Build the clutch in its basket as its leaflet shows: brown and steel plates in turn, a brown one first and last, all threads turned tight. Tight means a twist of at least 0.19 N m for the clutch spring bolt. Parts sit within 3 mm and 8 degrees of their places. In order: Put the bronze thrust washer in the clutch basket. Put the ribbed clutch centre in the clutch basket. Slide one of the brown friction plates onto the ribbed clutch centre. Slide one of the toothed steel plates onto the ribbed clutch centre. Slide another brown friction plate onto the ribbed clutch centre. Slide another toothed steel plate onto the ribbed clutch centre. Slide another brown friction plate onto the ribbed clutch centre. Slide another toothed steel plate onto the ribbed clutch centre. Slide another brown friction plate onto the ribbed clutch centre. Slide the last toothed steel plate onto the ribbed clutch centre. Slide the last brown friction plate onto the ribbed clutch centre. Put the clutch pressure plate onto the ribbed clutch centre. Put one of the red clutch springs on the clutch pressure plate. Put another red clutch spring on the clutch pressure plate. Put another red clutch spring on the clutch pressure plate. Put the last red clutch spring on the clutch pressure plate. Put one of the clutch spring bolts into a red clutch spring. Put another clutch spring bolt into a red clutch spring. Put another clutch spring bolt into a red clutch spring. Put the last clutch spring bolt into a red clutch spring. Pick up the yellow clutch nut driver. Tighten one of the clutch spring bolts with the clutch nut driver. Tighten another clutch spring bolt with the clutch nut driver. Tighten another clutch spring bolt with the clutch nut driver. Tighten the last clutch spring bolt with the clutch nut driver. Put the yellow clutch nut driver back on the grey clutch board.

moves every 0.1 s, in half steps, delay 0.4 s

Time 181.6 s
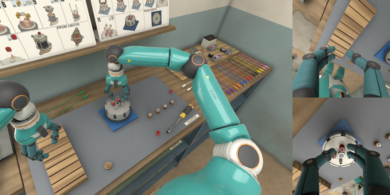C546 R475640382500600500600500504029t500476646i512522646m488523647e549582372 L431627310500600500539500592030t500524645i512477647m488477647e407586241

R567494537500510500500
R582508546500512500500
R586516548500512500500
R587522546500510500500
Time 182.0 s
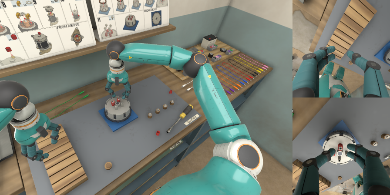C546 R477636383500600500600500503030t500476646i512522646m488523647e551580372 L430627310500600500539500592030t500524645i512477647m488477647e407586241

R587524546500510500500e574508507
R586524548500512500500e571510504
R586524548500512500500e568510500
R586524548500512500500
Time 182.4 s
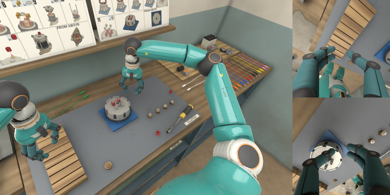C546 R494637393500600500600500495030t500476646i512522646m488523647e567581375 L431627310500600500539500592030t500524645i512477647m488477647e407586241

R586524548500512500500
R586526548500512500500
R584524547501512498500
R586524548501512498500
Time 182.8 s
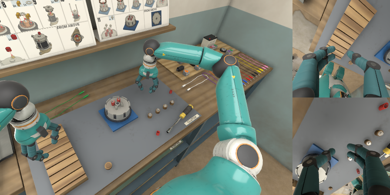C546 R512642403500600500599501487030t500476646i512522646m488523647e583583376 L431627310500600500539499592030t500524645i512477647m488477647e407586240

R585524545500512500500
R574528540500510500500
R556532532500508500500
R533532519
